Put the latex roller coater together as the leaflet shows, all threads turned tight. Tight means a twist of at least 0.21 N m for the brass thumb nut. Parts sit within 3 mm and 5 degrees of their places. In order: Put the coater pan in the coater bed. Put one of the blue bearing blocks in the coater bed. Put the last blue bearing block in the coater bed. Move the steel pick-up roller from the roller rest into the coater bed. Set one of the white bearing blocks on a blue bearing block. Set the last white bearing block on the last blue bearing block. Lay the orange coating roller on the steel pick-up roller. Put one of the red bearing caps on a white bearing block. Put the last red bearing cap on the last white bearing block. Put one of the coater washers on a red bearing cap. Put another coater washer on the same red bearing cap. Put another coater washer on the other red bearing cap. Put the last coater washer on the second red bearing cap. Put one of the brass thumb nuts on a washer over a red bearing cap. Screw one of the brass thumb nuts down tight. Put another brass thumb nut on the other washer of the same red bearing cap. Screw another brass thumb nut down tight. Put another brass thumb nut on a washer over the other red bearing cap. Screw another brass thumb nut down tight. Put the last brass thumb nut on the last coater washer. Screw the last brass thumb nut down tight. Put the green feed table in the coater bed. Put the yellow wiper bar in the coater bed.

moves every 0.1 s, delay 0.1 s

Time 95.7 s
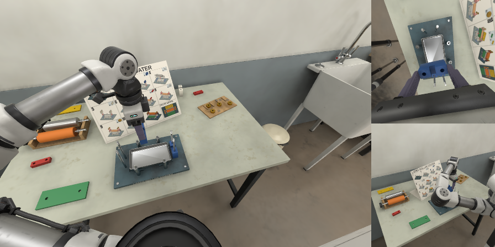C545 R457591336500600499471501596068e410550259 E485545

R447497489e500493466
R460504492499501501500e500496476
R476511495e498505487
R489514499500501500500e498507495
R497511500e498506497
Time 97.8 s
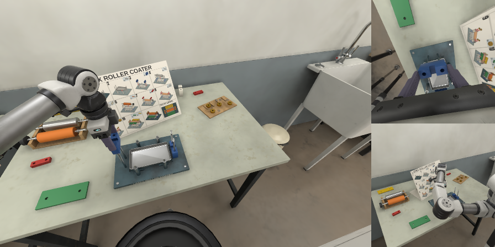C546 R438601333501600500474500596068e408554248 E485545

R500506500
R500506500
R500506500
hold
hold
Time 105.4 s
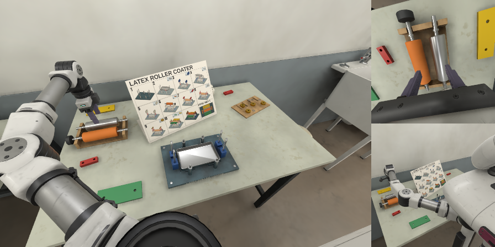C546 R396617382501600499470501595059e421565298 E485545

hold
R498500501
hold
hold
R504513502500502501500
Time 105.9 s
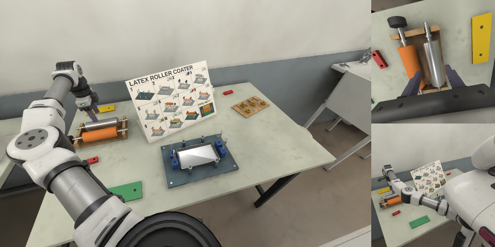C546 R394618384501600500470500595059e423565300 E485545

R506525503500503501500
R505533503500503500500
R502530501
R501524500
R500517500
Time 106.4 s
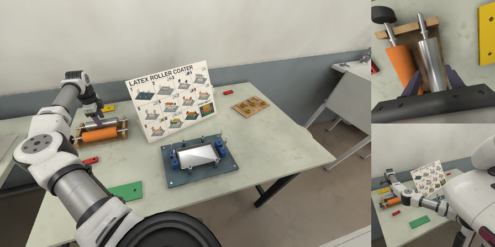C546 R395630385500600500474500596059e422572299 E485545

R499509500
R500504500
hold
R500500500500500500476
hold
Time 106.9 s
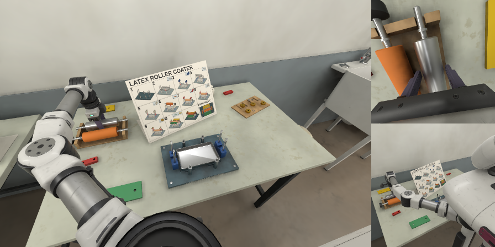C546 R395634385500600500474500596059e422573299 E485545

hold
hold
hold
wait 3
R500482500
R502465498
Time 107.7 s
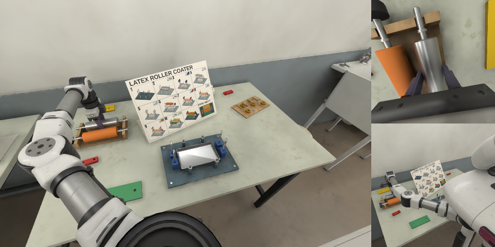C546 R395634385500600500474500596047e422573299 E485545

R510453487
R520455472
R528466461
R533476456
R536485453
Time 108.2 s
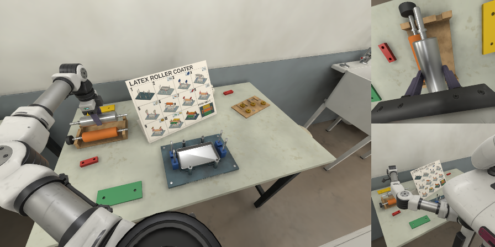C546 R406615371499600500474500596047e414562282 E485545

R537487453
R538488454
R541487457
R545487461
R549487466501500499500
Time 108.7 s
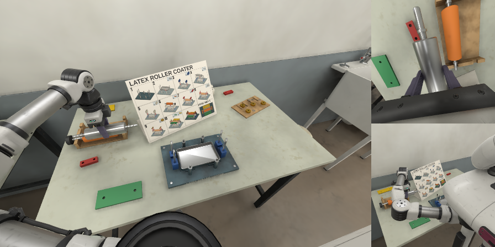C546 R425610349499600500473500596047e409557261 E485545

R553487471
R556487477
R558487483
R559488488
R561487492
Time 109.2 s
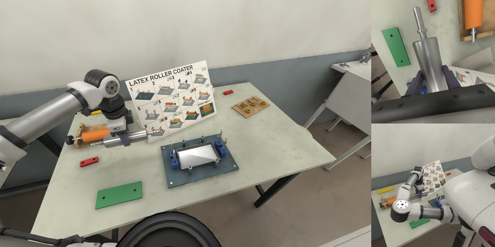C546 R453605338500600500473500596047e410552259 E485545

R561487496
R562488500
R562489503499500499500
R562488504
R561488504e522490548
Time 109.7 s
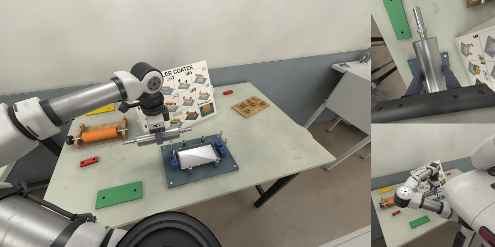C546 R483600337500600499473501596047e417543277 E485545

R561490504e522505553
R560495504e526506553
R557508504e529502547
R549522503e529501540
R532538502e518511529
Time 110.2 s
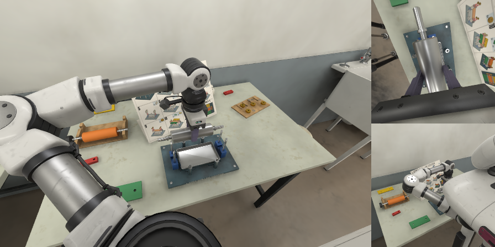C546 R511602339499600499473500596047e430544302 E485545

R514548502e507518518
R503546501e501520510
R500536500e500516506
R500522500e499510503
R499512499e501506502
